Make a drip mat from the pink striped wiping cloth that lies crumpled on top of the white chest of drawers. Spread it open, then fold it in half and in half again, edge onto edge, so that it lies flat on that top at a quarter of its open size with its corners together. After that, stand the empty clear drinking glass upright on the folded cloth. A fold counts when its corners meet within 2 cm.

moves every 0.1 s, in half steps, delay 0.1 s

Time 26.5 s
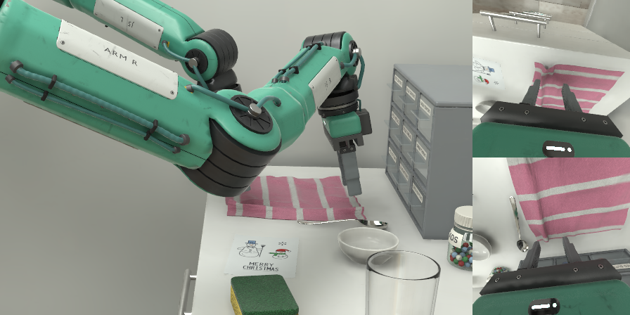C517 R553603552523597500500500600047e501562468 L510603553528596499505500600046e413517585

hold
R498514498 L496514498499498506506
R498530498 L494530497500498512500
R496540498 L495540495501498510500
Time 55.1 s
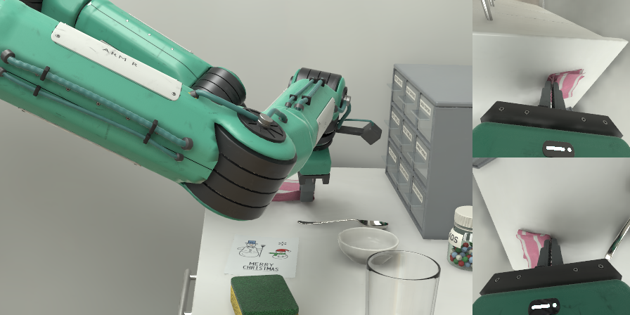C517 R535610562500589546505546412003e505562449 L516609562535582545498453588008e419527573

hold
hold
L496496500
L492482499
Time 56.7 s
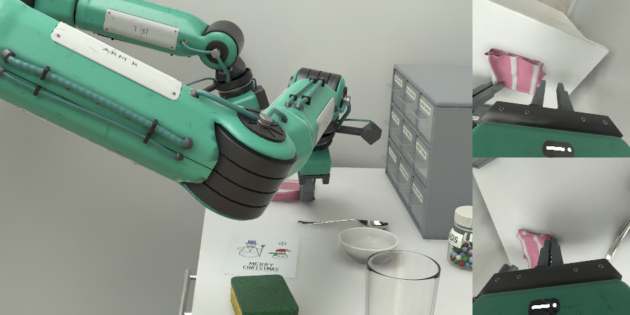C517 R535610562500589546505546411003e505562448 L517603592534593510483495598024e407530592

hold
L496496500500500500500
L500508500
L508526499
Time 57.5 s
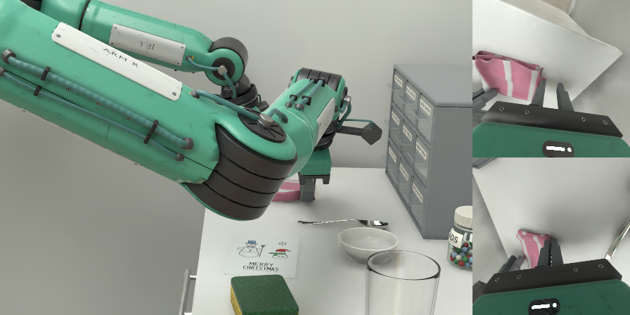C517 R535610562500589546505546411003e505562449 L520610592534593511483495598024e410535587

L496510500
R498498500500500500500
L496506500
hold
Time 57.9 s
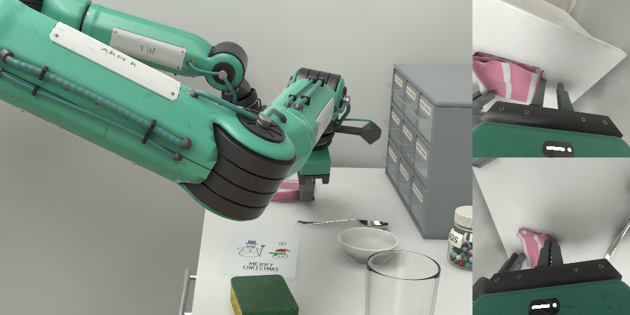C517 R535610562500588547505547412003e505562448 L520611592535593511483495598024e410536586

hold
L490506499
L484506500
L480506501
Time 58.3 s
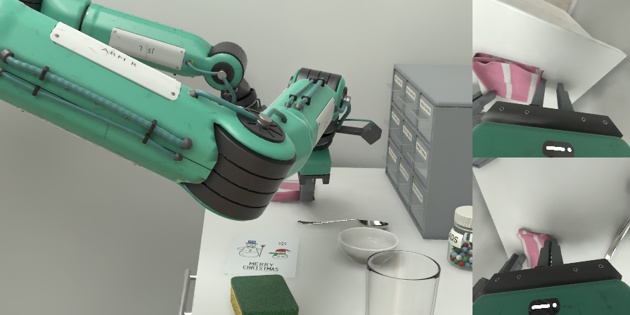C517 R535610562500588547505547412003e505562448 L519611592535593511483495598024e410536586

L476506501
L474506499
L474506497
L478506497
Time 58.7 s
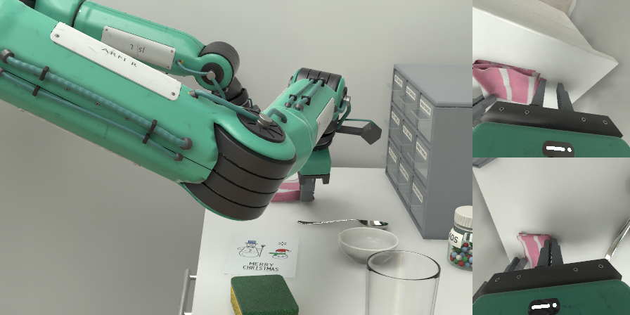C517 R535610562500588547505547412003e505562448 L515611592535593511483495598024e407535591

L482506498
hold
L492506499
hold
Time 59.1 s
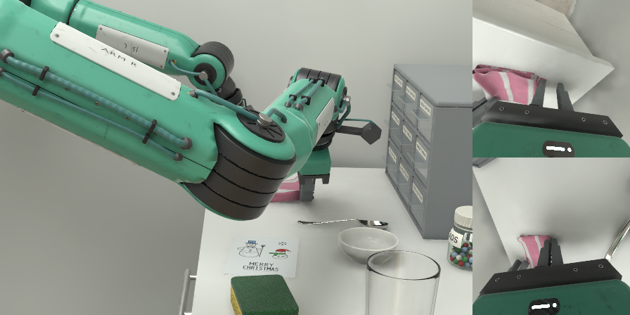C517 R535610562500588547505547412003e505562448 L513611591535593510483495598024e404534594

hold
R498496500500500500527
R498492498 L494506501
R497478492
R490466481502500500500
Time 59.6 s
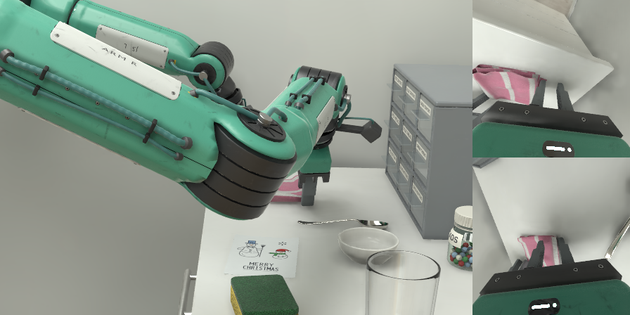C517 R535609562500588547505547412030e505562448 L513611591535593510483495598024e404534594

R460464479510500501500e505494458
R430476483518500504500
R425488489518500504500
R436494494516500504500
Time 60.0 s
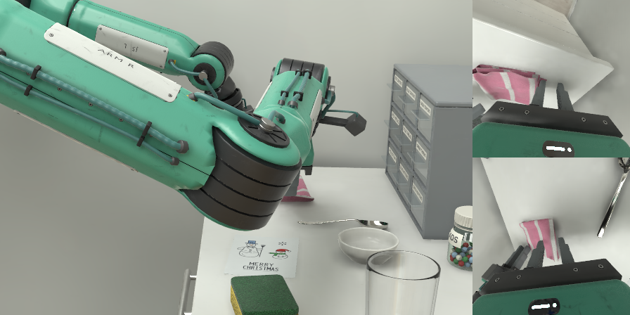C517 R525603558499584554504554416030e505562439 L513611591535593510483495598024e404534594

R464498498
hold
hold
R498498502
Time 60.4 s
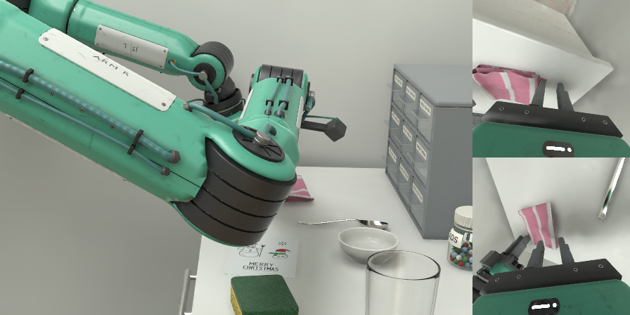C517 R519603557498581558503558419030e504564434 L513611591535593510483495598024e404534594

R496500501500498500510
R491510505
R487522508
R484524516
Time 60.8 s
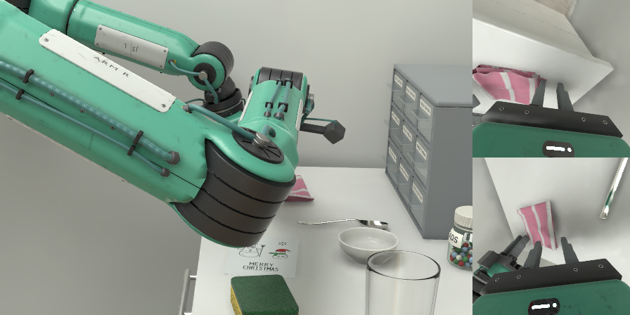C517 R518605558497581558504558419040e504564434 L513611591535593510483495598024e404534594

R485520520
R491512521
R496504520
R497506524
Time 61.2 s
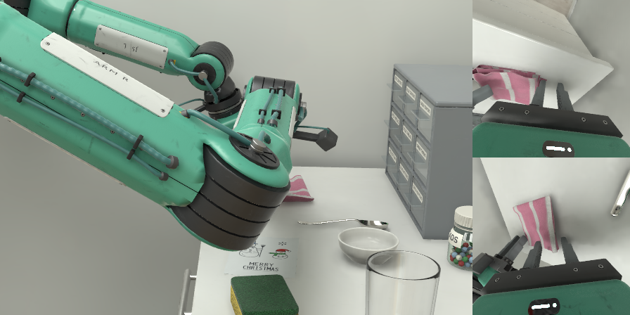C517 R516608561497581558504558419041e503566437 L513611591535593511483495598024e404534594

R497504526
R497504522
R498504520
hold
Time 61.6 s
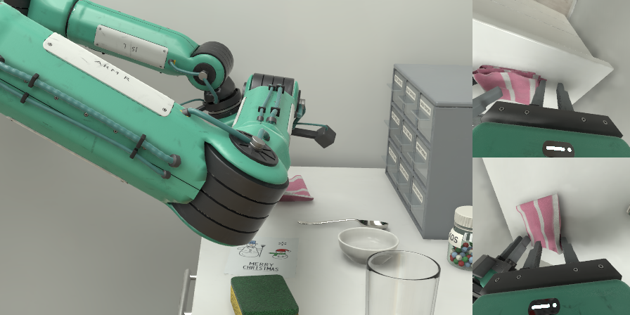C517 R516608565497582557504558418041e503567441 L513611591535593510483495598024e404535594

R499506508
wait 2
R499504506506502499500 L496506498
R499504508508502499500 L495506495
R499504508508500499500 L495506491
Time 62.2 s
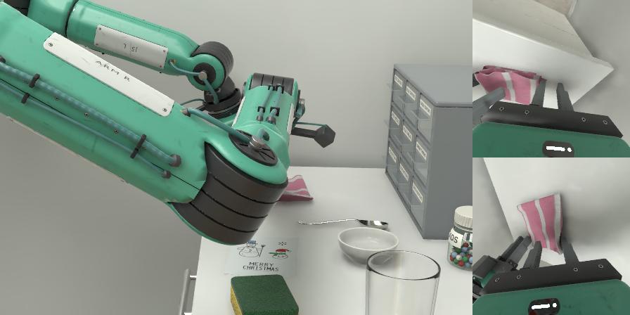C517 R516608566497581558504558419041e502567442 L513611591535593511483495598024e404535594

R499504506510500499500 L495506491
R501506506510500499500 L495506489
R501506508508500501500 L495506491
R501506508
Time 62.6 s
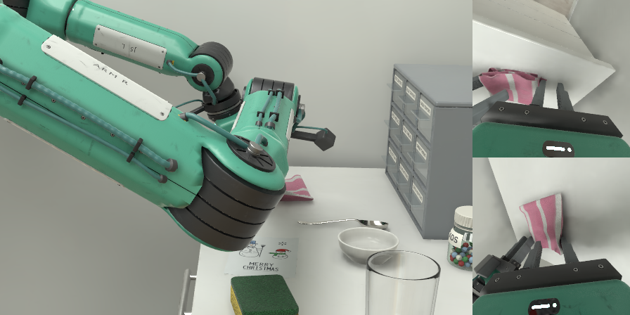C517 R516608566497578562504562422040e502568440 L513611589535593511483495598024e404534594

hold
hold
L496498500
L496490501
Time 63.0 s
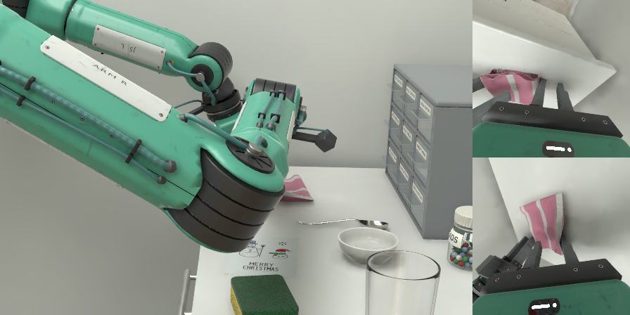C517 R516607566496578563503563422041e502568440 L512611589535593511483495598024e404534594

L495480507
L491474511
L491478511
L493484507
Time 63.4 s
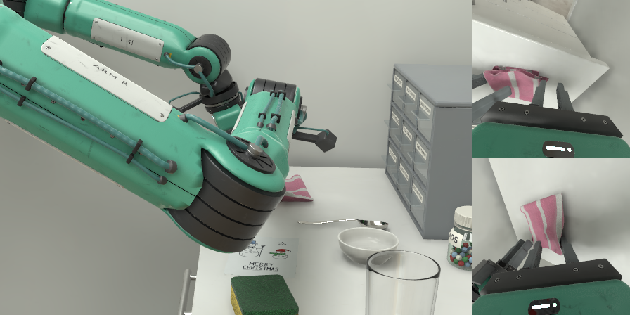C517 R516607566496578563503563422041e502568440 L511607590534593511483495598024e403532596

L496492503
hold
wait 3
L500500502
L502502502
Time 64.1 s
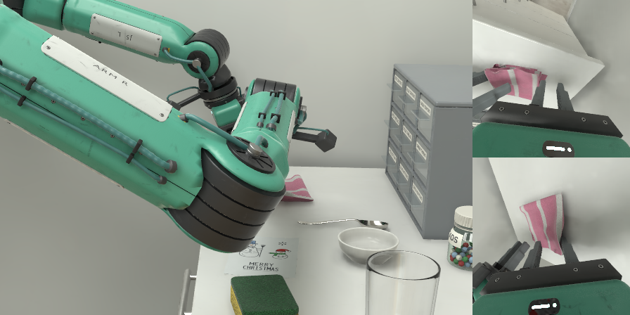C517 R516607566496578563503563422041e502568440 L511606591534593511483495598024e402531598

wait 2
L498498502
hold
R500502504 L492496499498496502540
R500496498 L483492494496490503540
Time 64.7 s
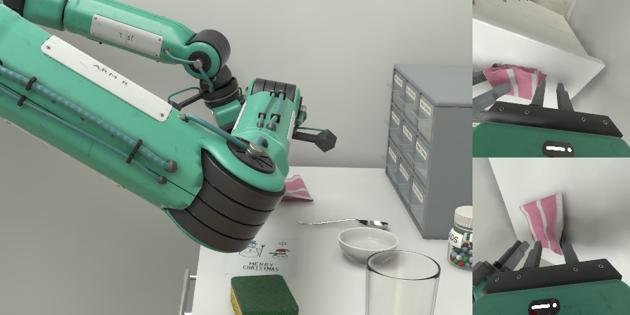C517 R516607566496578563503563422041e502568440 L511606591534593511483495598024e403531597

R501486492 L471488488493482505540
R502474484 L458484479491474507533
R504468484500502500500 L450482465491470505500
R509472495494504501500 L447486453496466501500
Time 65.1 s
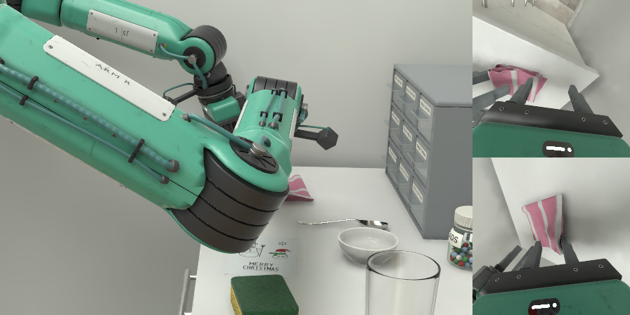C517 R517605565497577563503564423040e502567438 L506604589530595510471499596080e401528600

R509478509488506502500 L448494445500466500500
R508482517485508504500 L451498443502466500500
R505488523481510506500 L456498446502468498500
R499492526475512509500 L464498453502474496500
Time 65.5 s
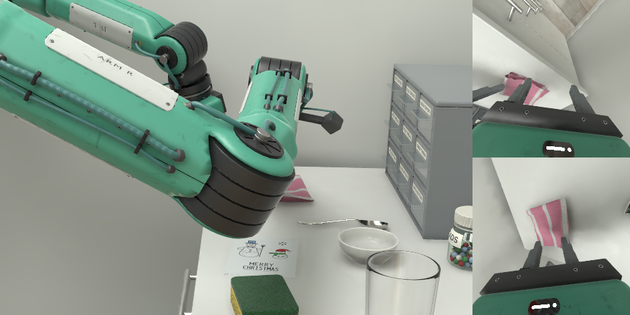C517 R519601566497582558498558418040e504564442 L495603577526595516448500585080e398524603

R492494529471514508500 L469498458502480496500
R488496533471516508500 L471498460502482496500
R484496532470516510500 L471498458502482496500
R480500532470516510500 L473498460502482498500
